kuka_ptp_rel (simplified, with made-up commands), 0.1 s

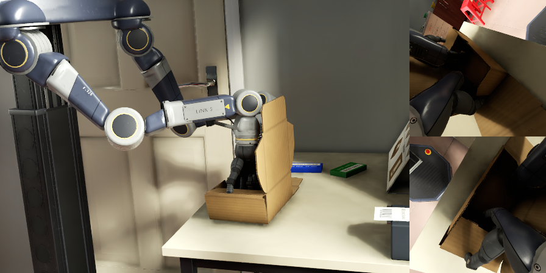R joints -22 53 -28 44 17 -96 -53, 503 12 57, 5 -67 -74, -5 74 -68, 76, tips 16 0 121, 23 91 126, 7 92 125, -10 40 61, -22 39 60. L joints 47 30 -52 78 51 -81 -90, 502 216 22, 26 15 -95, -5 99 14, 0, tips 17 -40 124, 21 -56 127, 3 -51 123, -10 -41 65, -22 -39 60. Torso joints 588. Base. Camera 1124 -1116 498, -52 83 -21, 86 51 -7

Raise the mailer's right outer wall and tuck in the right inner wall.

R: PTP_REL {A1 -0.22, A2 0.21, A3 -0.07, A4 -0.50, A5 -0.22, A6 -0.08, A7 0.34}
R: GRIP(82.5)
R: SET_ring({ring_x 0.1, ring_y -0.7, ring_z 1.5})
L: GRIP(0.2)
